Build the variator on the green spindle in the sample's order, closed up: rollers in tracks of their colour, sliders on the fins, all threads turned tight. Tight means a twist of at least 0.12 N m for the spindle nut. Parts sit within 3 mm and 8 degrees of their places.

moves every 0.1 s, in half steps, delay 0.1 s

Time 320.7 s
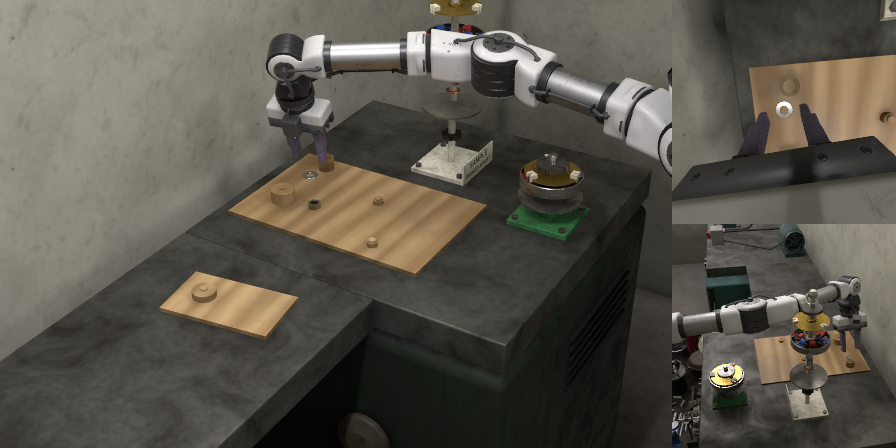C532 R477736693513596526590500457043e557678659

hold
hold
hold
R500504500
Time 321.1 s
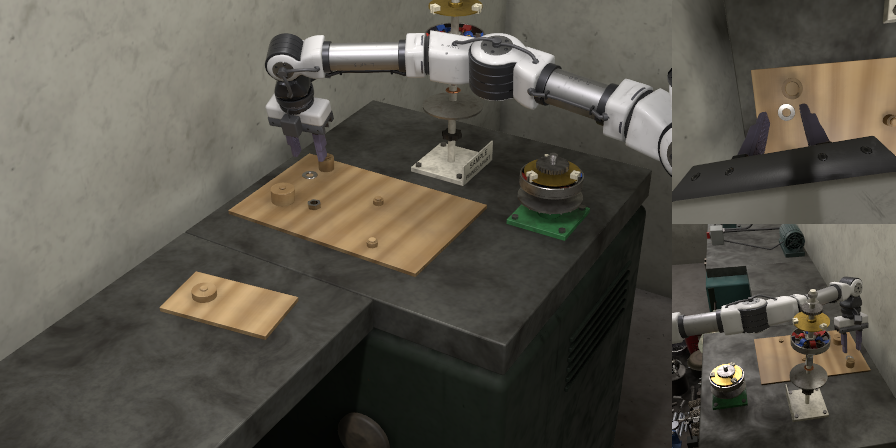C532 R476737694513596526590500457043e557678658

R500508500
R500512500
R500512500
R500512500501500502500
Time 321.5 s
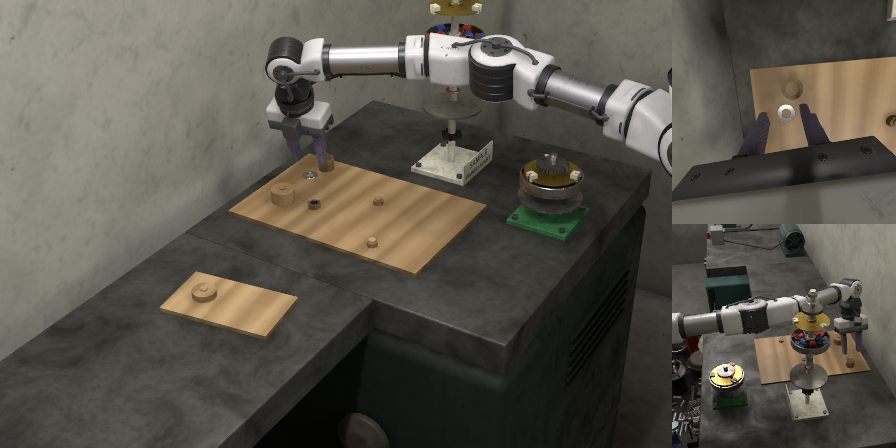C532 R476739694513596526590500457043e557679659

R500510500
R500510500
R500512500
R500512500
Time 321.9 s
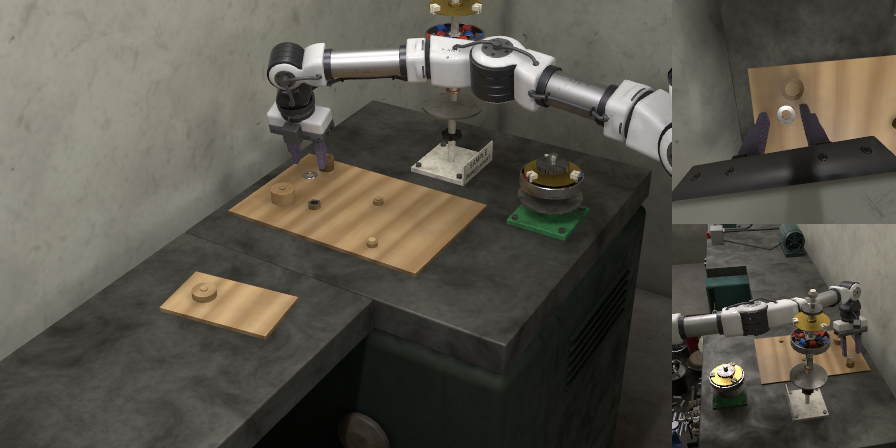C532 R476741694512596527590501457043e558680660

R500512500
R500512500
R499512498
R500512500
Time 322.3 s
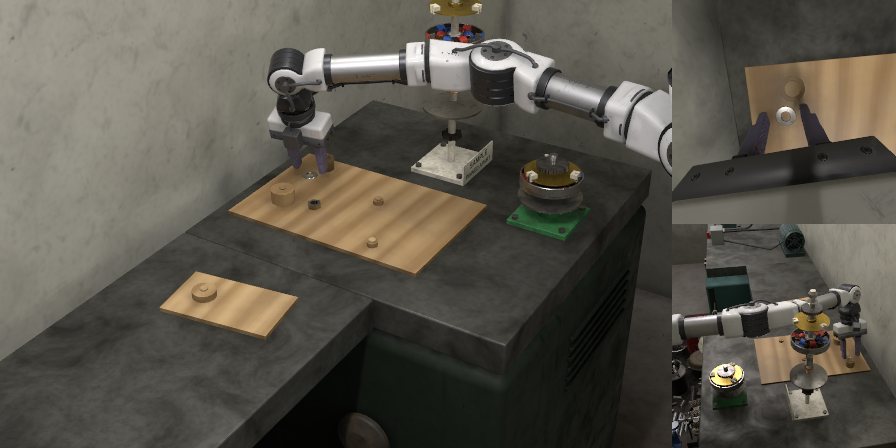C532 R476744694512596527590500457043e557681660

R500510500
R500510500
R500510500
R500512500
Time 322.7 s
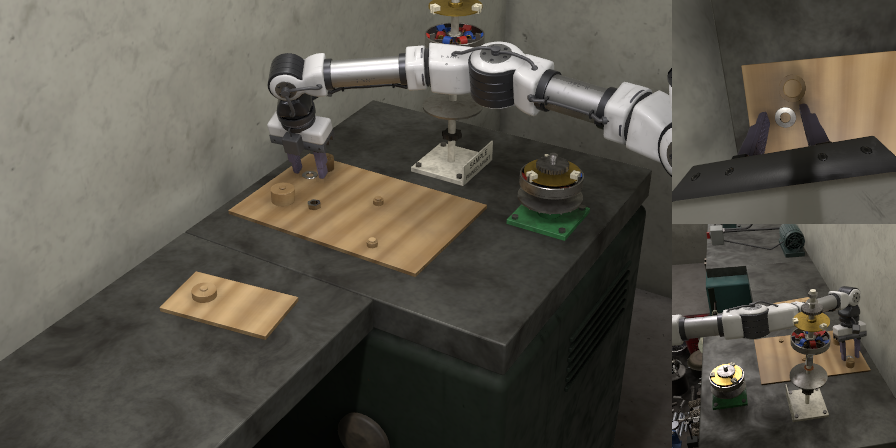C532 R476746694512596527590501457043e557682660

R500500500
hold
hold
hold
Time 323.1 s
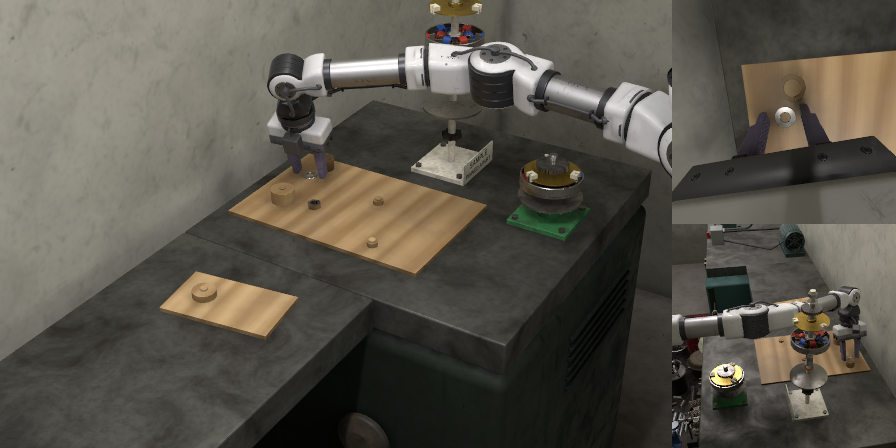C532 R476746694512596527590500457043e557682659

hold
hold
hold
R500502500500500500474
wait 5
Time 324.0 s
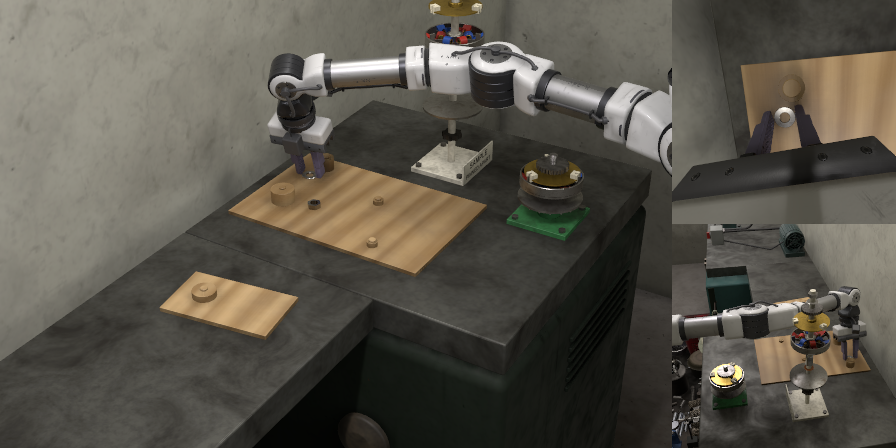C532 R476746694512596527590500457027e557682660

hold
hold
R499500503
R499492503500502500526
R500490500493508504500
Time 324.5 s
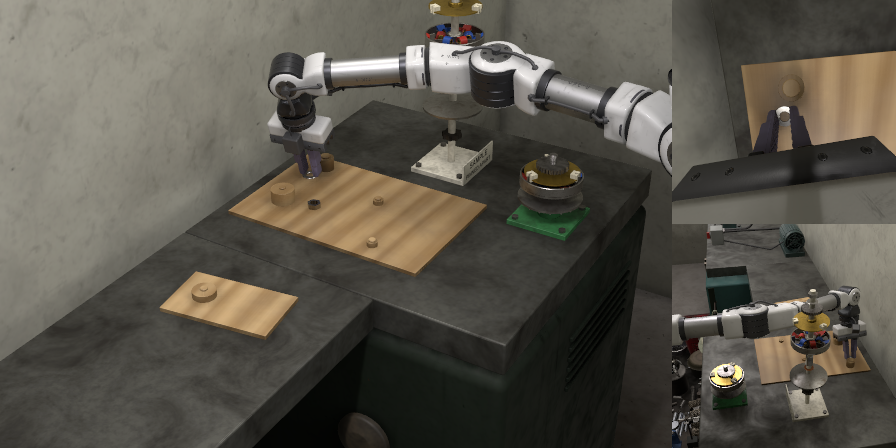C532 R476745694512596526590500457017e557682660

R500490500488512507500
R501494502485516509500
R500498500485516509500
R500500500486516508500
